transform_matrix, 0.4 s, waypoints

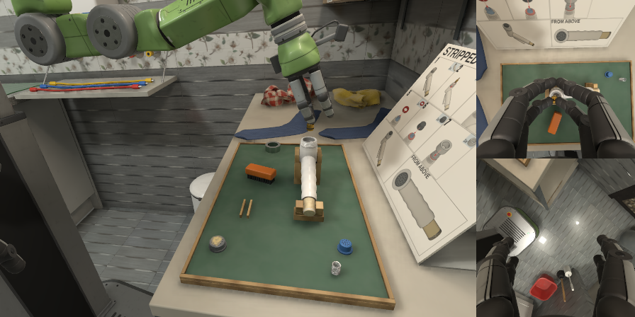R 404 -213 137, 11 6 -99, 76 -65 5, 126, tips 18 -74 147, 18 74 147, -18 74 147, -18 -74 147. L 619 289 177, 37 7 -93, 16 -99 -1, 0, tips 18 7 146, 18 -6 146, -18 -11 146, -18 7 147. Base. Camera 686 -239 360, -38 80 -47, 92 39 -7
right matrix: 0.638 0.762 0.111 0.404 0.761 -0.646 0.061 -0.213 0.118 0.045 -0.992 0.137; gripper: 0.126; thumb: 0.018 -0.074 0.147; index: 0.018 0.074 0.147; middle: -0.018 0.074 0.147; ring: -0.018 -0.074 0.147
left matrix: 0.915 0.164 0.368 0.619 0.149 -0.986 0.069 0.289 0.375 -0.008 -0.927 0.177; gripper: 0.000; thumb: 0.018 0.007 0.146; index: 0.018 -0.006 0.146; middle: -0.018 -0.011 0.146; ring: -0.018 0.007 0.147
base: 0.000 0.000 0.000

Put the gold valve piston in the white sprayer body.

right matrix: 0.638 0.762 0.111 0.404 0.761 -0.646 0.062 -0.213 0.119 0.045 -0.992 0.137
left matrix: 0.916 0.164 0.367 0.620 0.150 -0.987 0.065 0.286 0.373 -0.004 -0.928 0.171; thumb: 0.018 0.005 0.145; index: 0.018 -0.002 0.144; middle: -0.018 -0.006 0.144; ring: -0.018 0.002 0.144
